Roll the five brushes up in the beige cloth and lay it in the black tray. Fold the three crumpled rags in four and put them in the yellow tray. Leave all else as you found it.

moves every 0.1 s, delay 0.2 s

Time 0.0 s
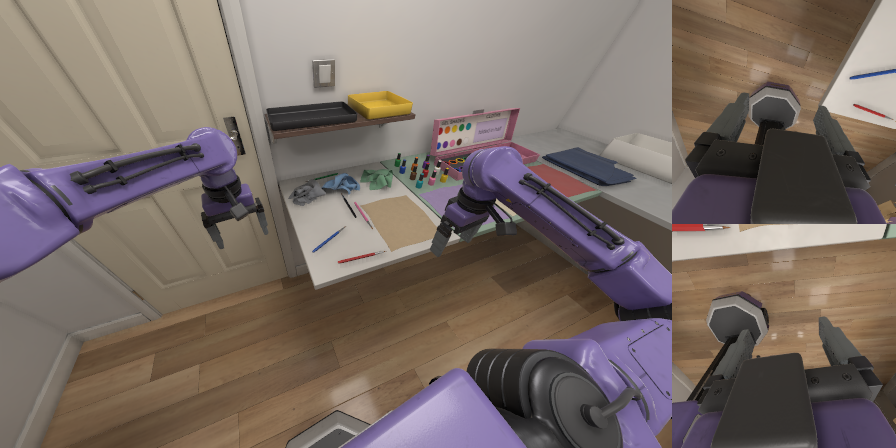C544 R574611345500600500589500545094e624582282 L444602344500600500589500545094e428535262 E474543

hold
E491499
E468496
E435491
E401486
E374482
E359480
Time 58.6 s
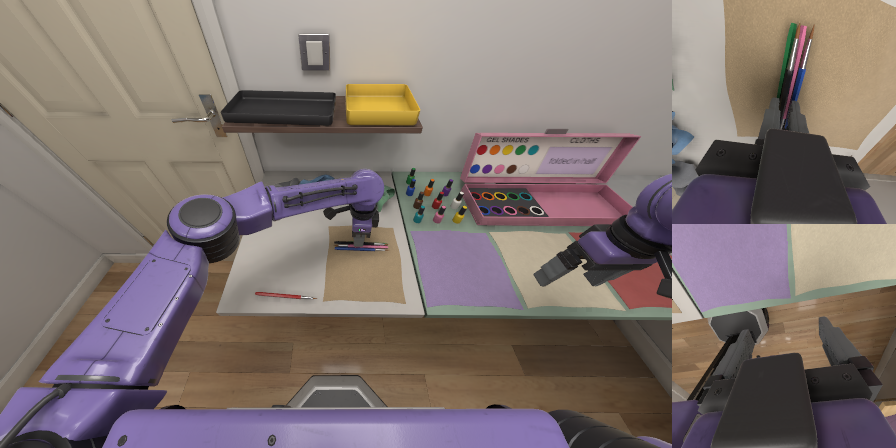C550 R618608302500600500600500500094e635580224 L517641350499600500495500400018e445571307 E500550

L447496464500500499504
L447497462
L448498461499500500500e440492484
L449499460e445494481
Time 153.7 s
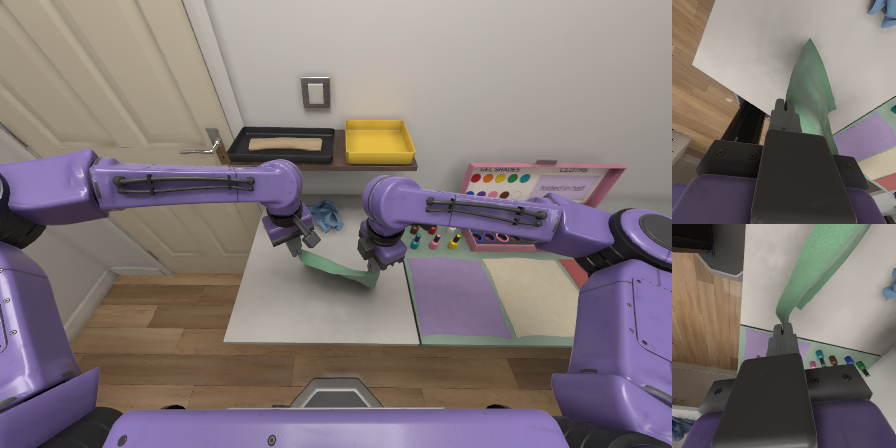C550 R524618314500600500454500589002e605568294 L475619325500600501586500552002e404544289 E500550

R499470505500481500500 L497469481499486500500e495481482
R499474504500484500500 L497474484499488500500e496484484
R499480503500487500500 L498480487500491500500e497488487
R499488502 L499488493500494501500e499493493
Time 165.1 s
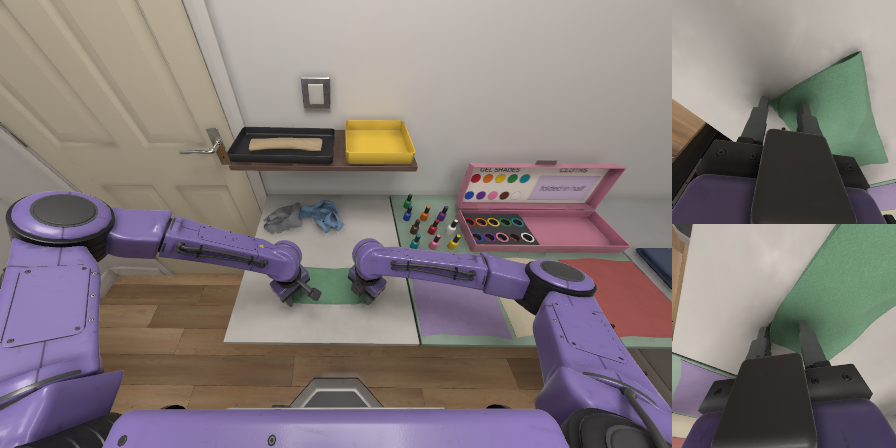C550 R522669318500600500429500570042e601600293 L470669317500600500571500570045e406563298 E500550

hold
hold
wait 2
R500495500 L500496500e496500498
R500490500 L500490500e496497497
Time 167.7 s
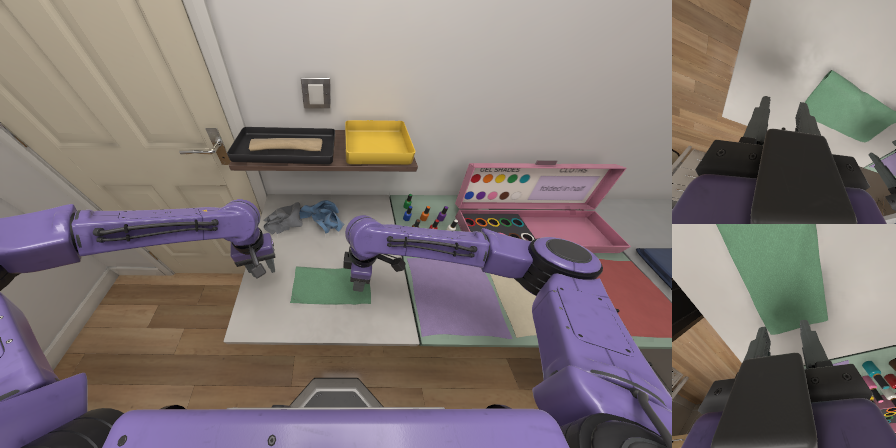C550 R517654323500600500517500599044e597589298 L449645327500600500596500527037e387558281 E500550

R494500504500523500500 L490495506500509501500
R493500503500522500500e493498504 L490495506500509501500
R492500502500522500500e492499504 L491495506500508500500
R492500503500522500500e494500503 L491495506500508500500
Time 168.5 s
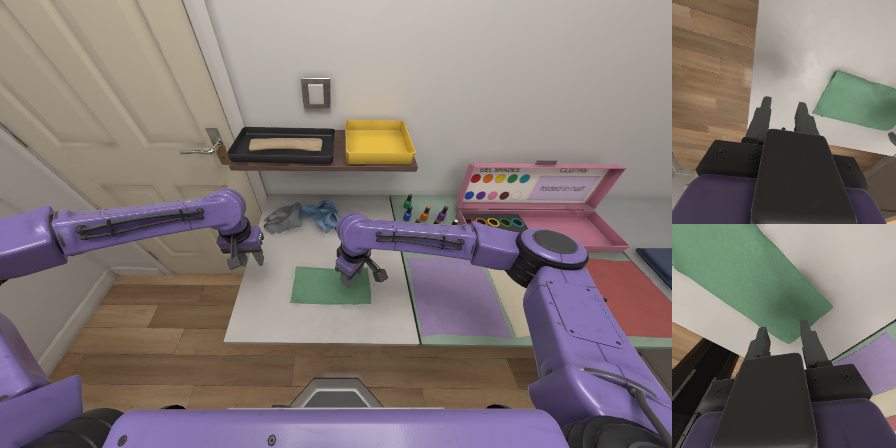C550 R512654325500600500566500575044e592587301 L442641331500600500600500505036e384559277 E500550

R488503502500523501500e490500504 L493496505500508500500
R488503503500523501500e489501504 L493496505500508500500
R488504502500523500500e488501504 L494497505500508500500
R488503502500522500500e488499504 L494497504500508500500
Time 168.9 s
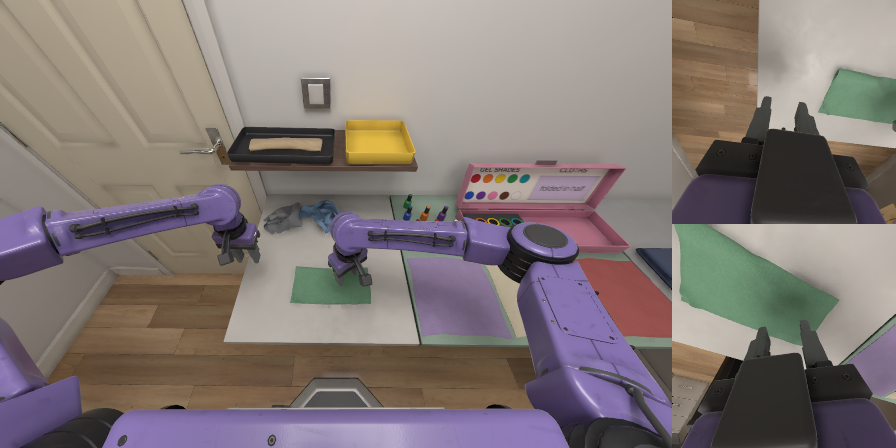C550 R508655326500600500584500555044e588585303 L439640333500600500600500495036e383559276 E500550

R487504502501522500500e487500504 L495498504500508500500
R487505502501522500500 L495498504500508500500
R486506502500522500500 L496498504500508501500
R486505501500522501500 L497499503500507501500e499504500
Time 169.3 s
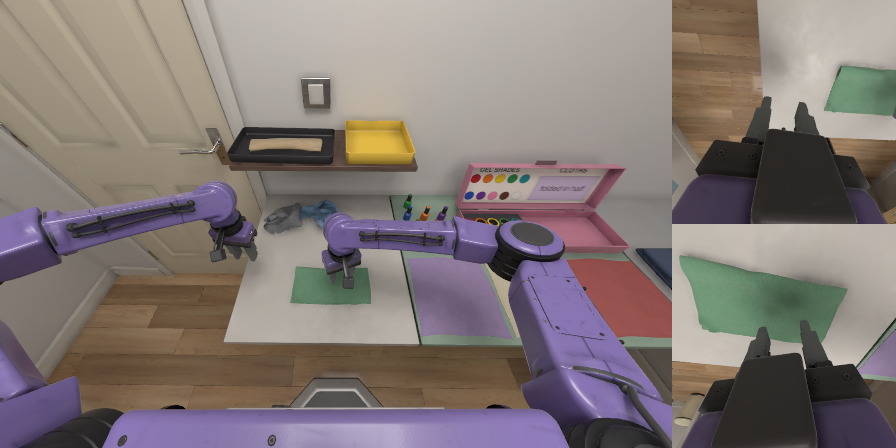C550 R504656327500600500595500530044e584586304 L437639334500600500599500485036e382560276 E500550

R488505501500519501500 L498499503500506500500
R491504500500514500500 L499500502500505500500
R495502501500508500500
R497501500
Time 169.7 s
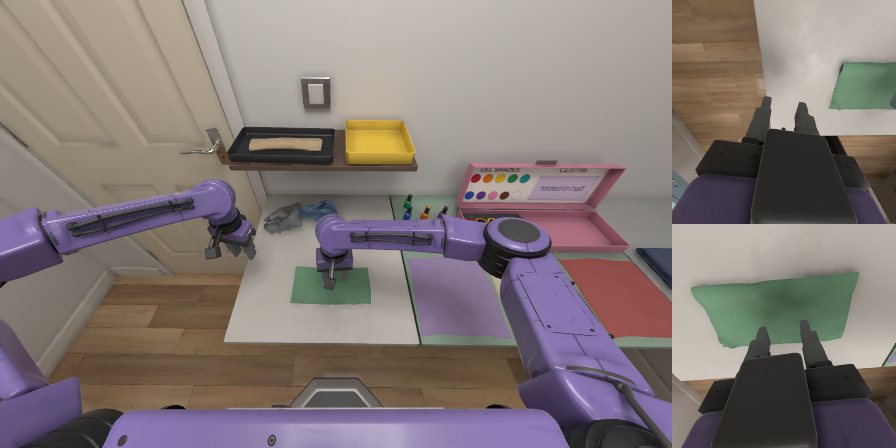C550 R500658327500600500600500506044e579585306 L436638336500600500597500477036e382560276 E500550

hold
hold
hold
R499505500
R498510499500500500495
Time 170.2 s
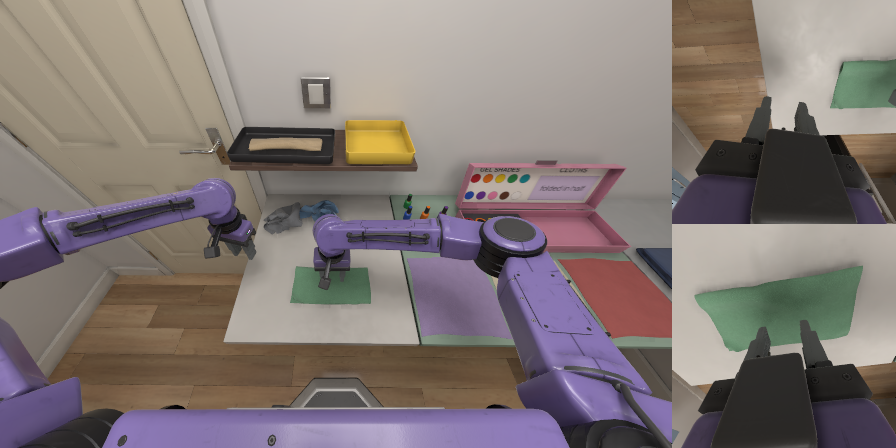C550 R498658328500600500600500501044e577585306 L436638336500600500597500475036e382561276 E500550

R496519499e495512499
R495523499e494517498
R495523499501500500500
R497518499
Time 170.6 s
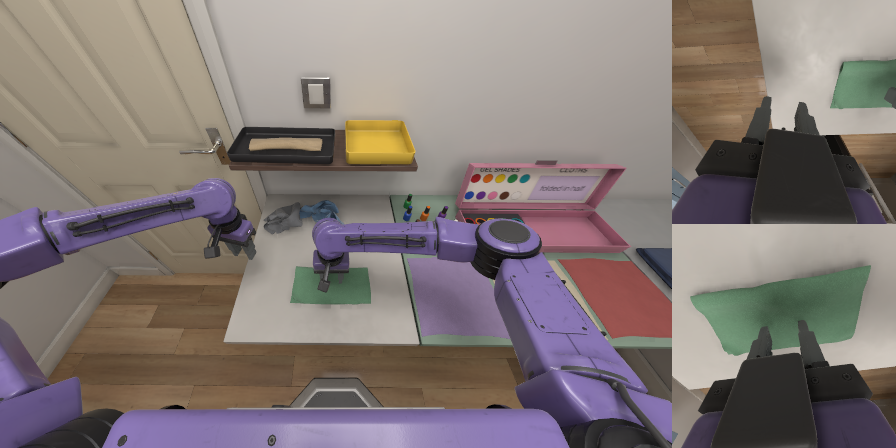C550 R498663327500600500600500501039e576586306 L436638336500600500597500475036e382561276 E500550

R499513499
R500510500
R500507500
R500505500
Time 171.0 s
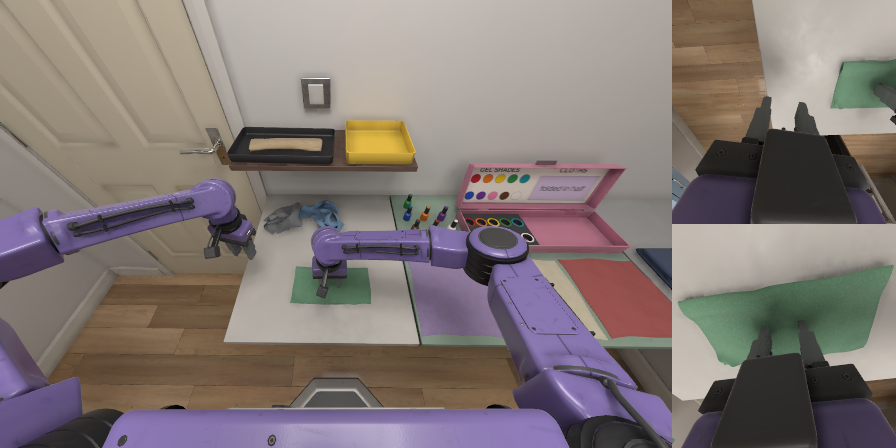C550 R497669327500600500600500501039e574591305 L436639336500600500597500475036e382561276 E500550

hold
R500501500500500500497
hold
hold
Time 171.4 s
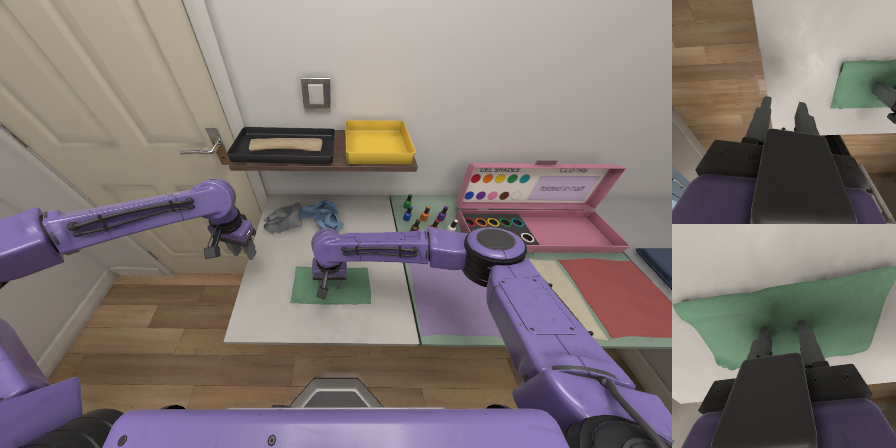C550 R497670327500600500600500501037e574592305 L436639336500600500597500475036e382561276 E500550

hold
hold
R500500500500500500496
hold
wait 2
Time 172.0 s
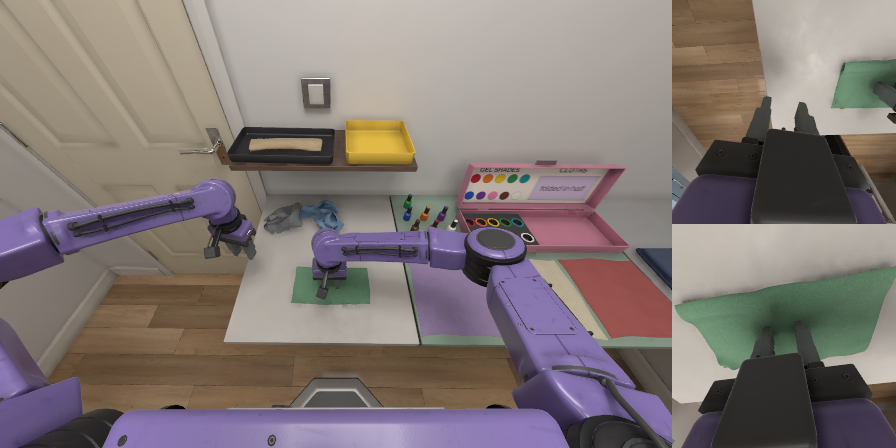C550 R497670327500600500600500501033e574592305 L436638336500600500597500475036e382561276 E500550

R500501500500500500495
hold
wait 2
R501500500500500500495
hold
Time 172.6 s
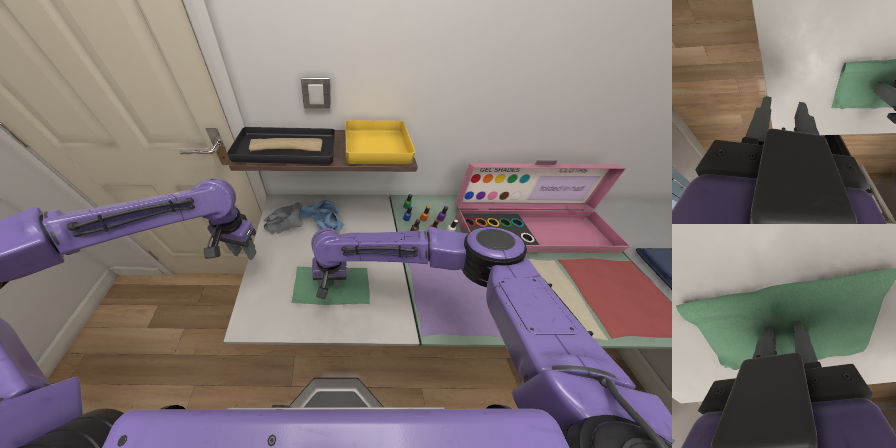C550 R497670327500600500600500501028e574592305 L436638336500600500597500475036e382561276 E500550

hold
R500501500
R500501500500500500495
hold
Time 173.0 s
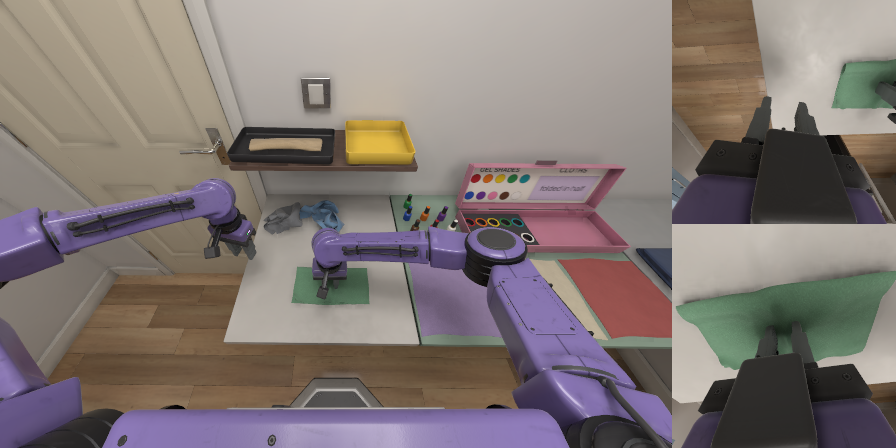C550 R497670327500600500600500501023e574592305 L436639336500600500597500475036e382561276 E500550

hold
hold
R500501500500500500495
hold
hold
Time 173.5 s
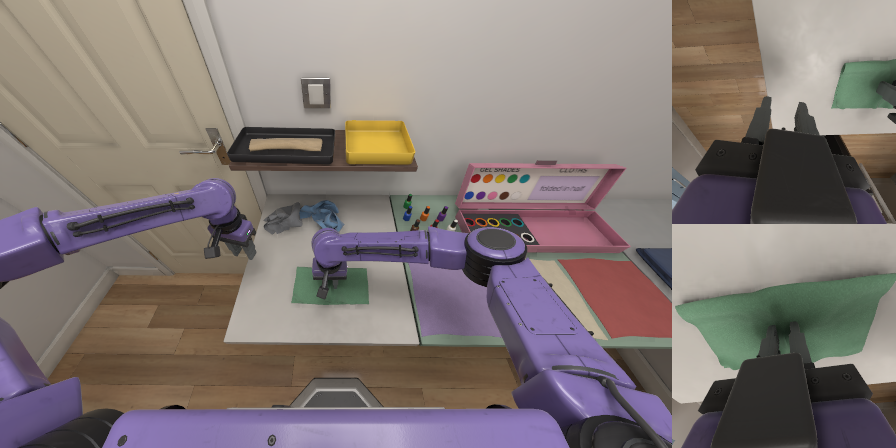C550 R497670327500600500600500501014e574592305 L436638336500600500597500475036e382561276 E500550

hold
R499501500500500500496
hold
R500501500500500500497
hold
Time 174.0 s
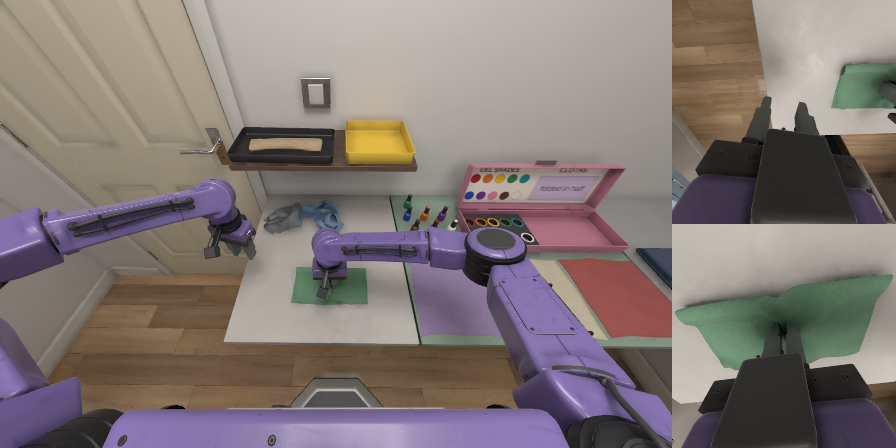C550 R497670327500600500600500501010e574592305 L436638336500600500597500475036e382561276 E500550

hold
hold
R500501499500500500497
hold
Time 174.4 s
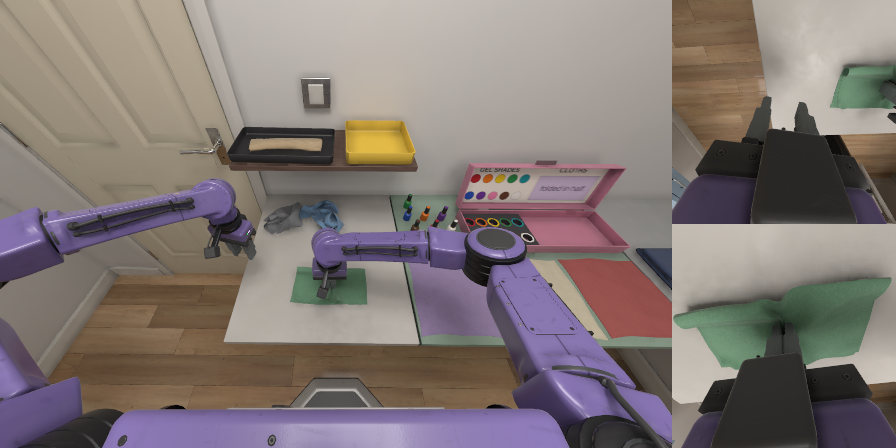C550 R497670327500600500600500501005e574592305 L436638336500600500597500475036e382561276 E500550

hold
hold
R500501500500500501497
hold
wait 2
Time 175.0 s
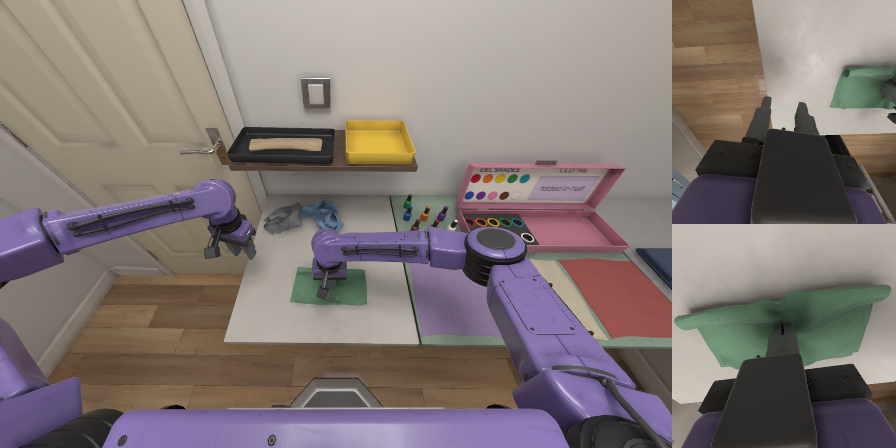C550 R497670327500600501600500501002e574592305 L436638336500600500597500475036e382561276 E500550

R500501500500500500510
R500501500500500500506
hold
R500500500500500500505
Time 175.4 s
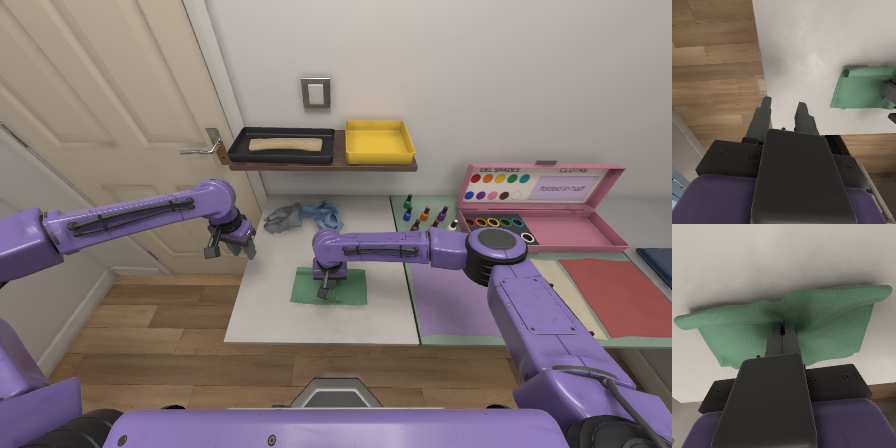C550 R497670327500600501600500501012e574592305 L436638336500600500597500475036e382561276 E500550

hold
hold
R500500500500500500505
hold
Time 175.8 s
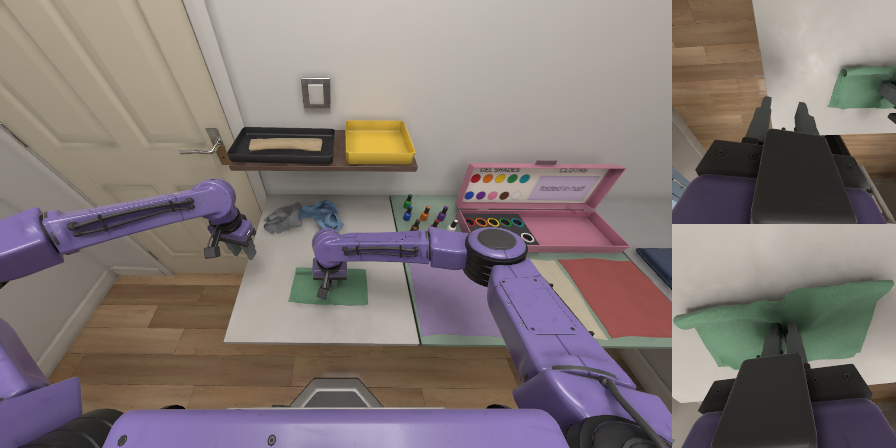C550 R497670327500600501600500501012e574592305 L436638336500600500597500475036e382561276 E500550

hold
hold
R500501500500500500506
hold
hold
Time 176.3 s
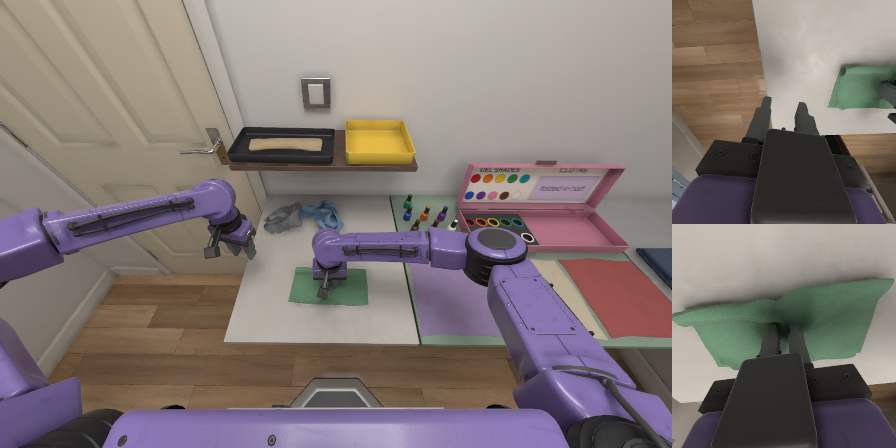C550 R497670327500600500600500501023e574592305 L436638336500600500597500475036e382561276 E500550

hold
R500500500500500500506
hold
hold
hold
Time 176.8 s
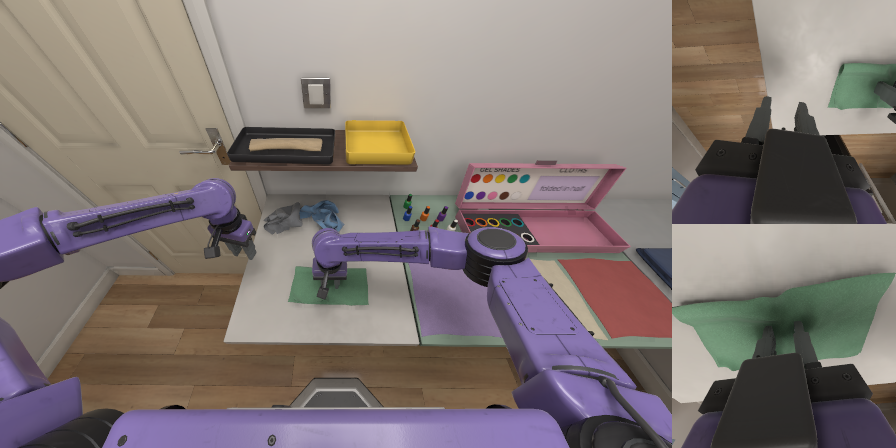C550 R497670327500600500600500501028e574592305 L436638336500600500597500475036e382561276 E500550

R500500500500500500506
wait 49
R500501500500500500505
hold
hold
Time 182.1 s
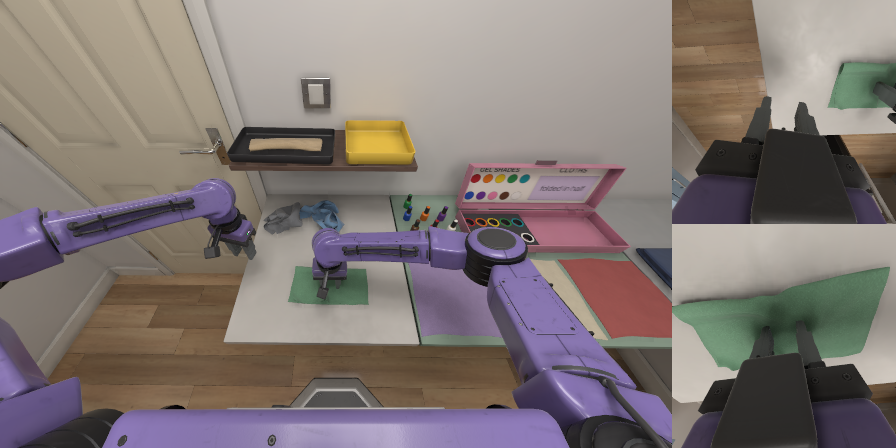C550 R497670327500600500600500501034e574591305 L436638336500600500597500475036e382561276 E500550

hold
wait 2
R500494500
R500488500e501496501
R500483500e503493501
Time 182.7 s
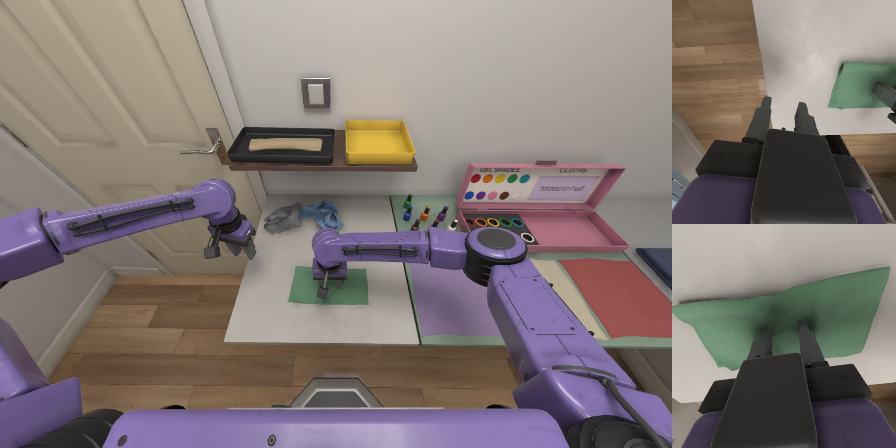C550 R497670327500600500600500501039e574592305 L436638336500600500597500475036e382561276 E500550

R500483499e503493501
R500488499
hold
hold
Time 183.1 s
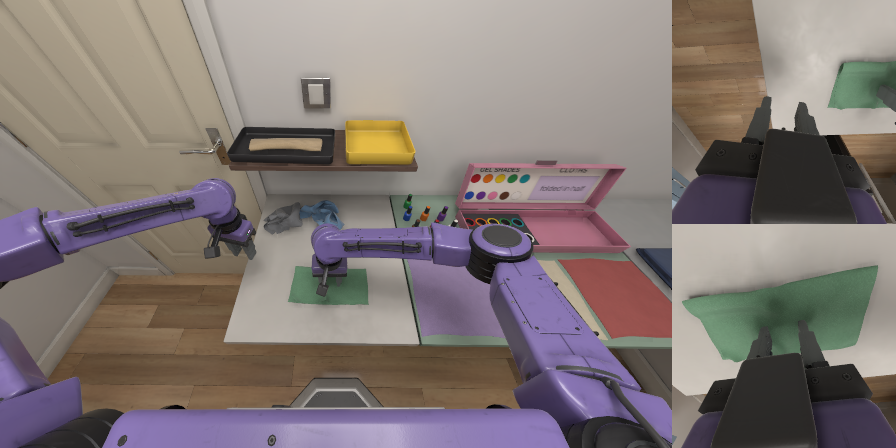C550 R497665327500600501600500501039e575589306 L436638336500600500597500475036e382561276 E500550

hold
R506497500500496500500 L504501499
R513495500500492500500 L508502498500499500500
R523492499500486500500 L514503497500498500500
R530490499500481500500e529497493 L518504496
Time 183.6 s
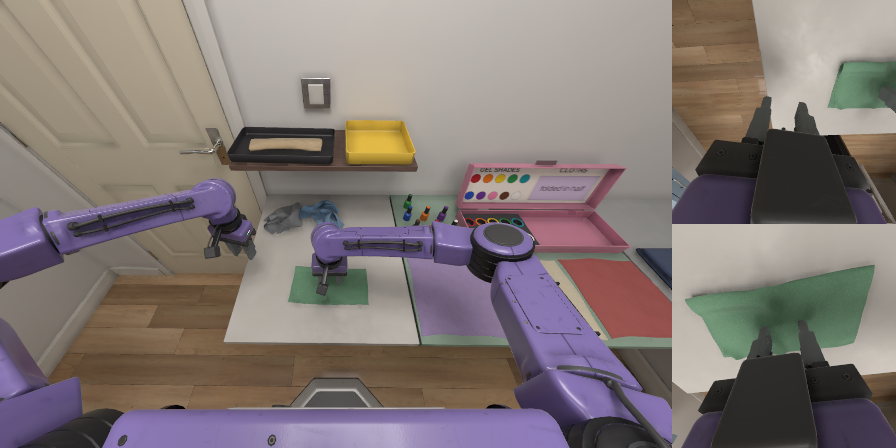C550 R497664327500600500600500502039e576589306 L436639336500600500597500475036e382561276 E500550

R534489499499478500500e532497491 L522505495500498500500
R535488499499477499500e531497490 L523505495500497500500
R534488499499477499500e531495489 L524506495500497499500
R533488499500477499500e530495488 L525506496500497499500
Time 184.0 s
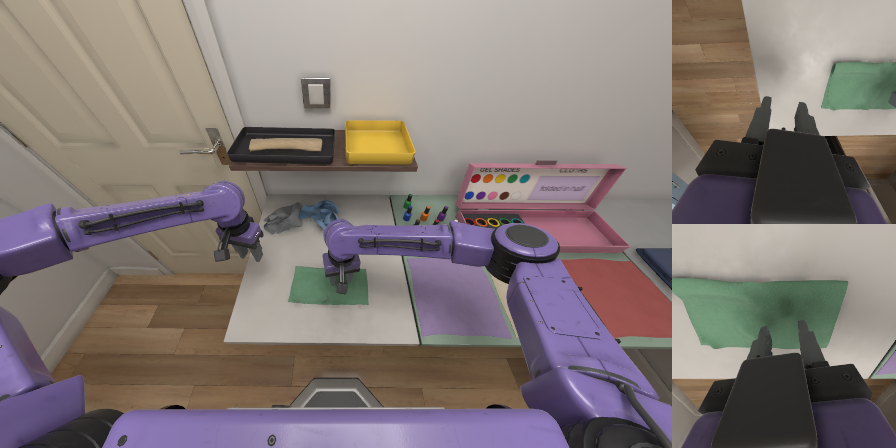C550 R506661327499600501598500522039e585587304 L442640335499600500597501477036e385560279 E500550

R533489499500477500500e531495486 L525506496500497499500
R533489499500477500500e529497485 L526506496500497500500
R533489500499477500500e526498485 L527506496500497500500
R532489500499477499500 L527506495500497500500
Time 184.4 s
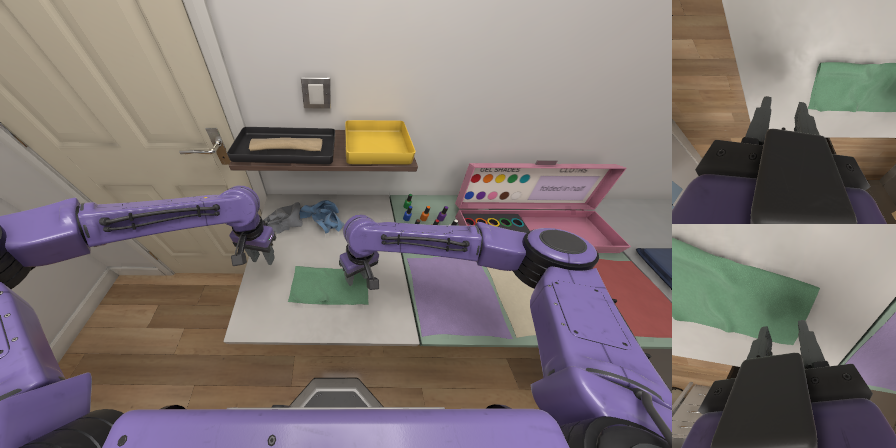C550 R518657327500600500588500548039e596586300 L450642333500600500598500481036e389559283 E500550

R532490500500477499500 L528507496
R531489500500477499500 L528507496500497500500e518501515
R530489500500477500500 L529507496500497500500
R530489500499477500500 L530506496500497500500
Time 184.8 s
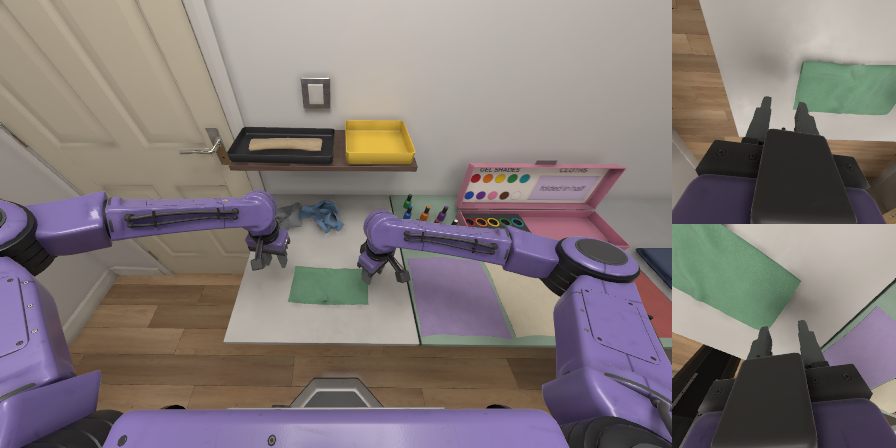C550 R530653327500600500569500573039e607584293 L460645332500600500599500485036e397558290 E500550

R530490500500477500500e519499482 L532507495500497500500
R530489501500477499500e520499481 L533507495501497501500
R530489501500477499500e518500481 L535506495501497502500
R530489502500477499503 L536506495
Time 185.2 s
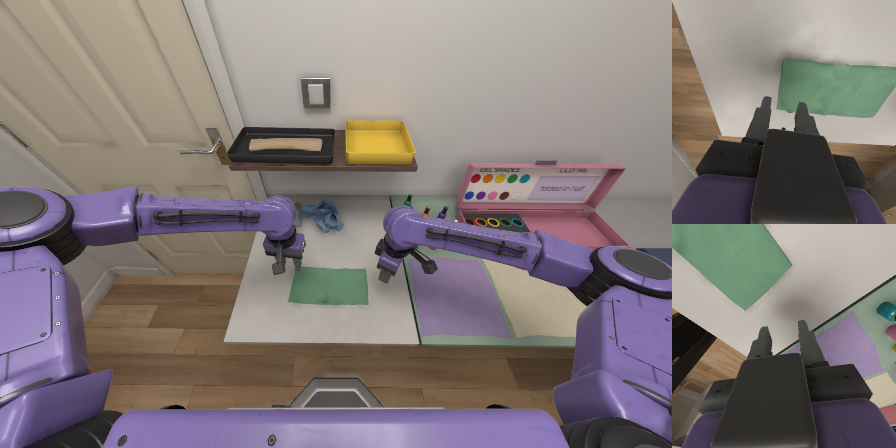C550 R539649327500600500549500587039e613583288 L470647331499600500599501488036e402558294 E500550

R530489502499477500500 L538506495500498501500
R529489502499477500500 L538507495500497501500e536503514
R528488502500477500500 L539507495500497501500e537506513
R528489502500477500500 L539507495500497502500e537506511
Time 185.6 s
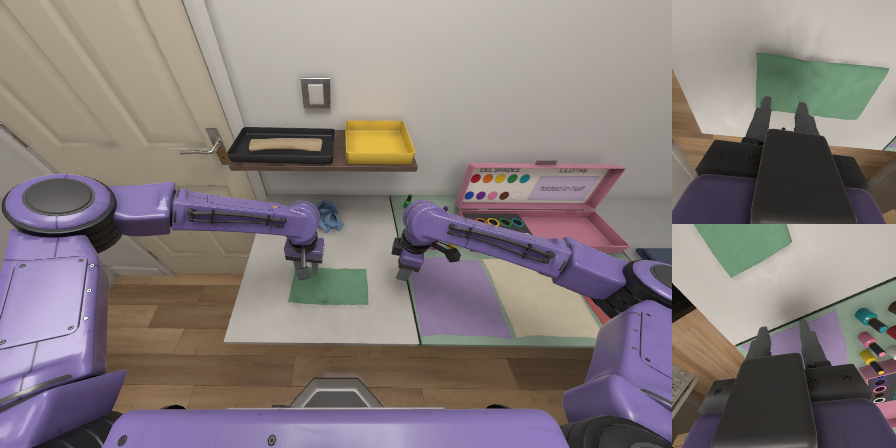C550 R550646328500600500523500597042e619582281 L482649329497600500600503491036e414558300 E500550

R528489503500477500500 L539507496e537505509
R527491503500477499500 L538508496501497501500e539507508
R526492503500477499500 L537508497501497501500e537508506
R524493502500477499500 L536509497501497501500
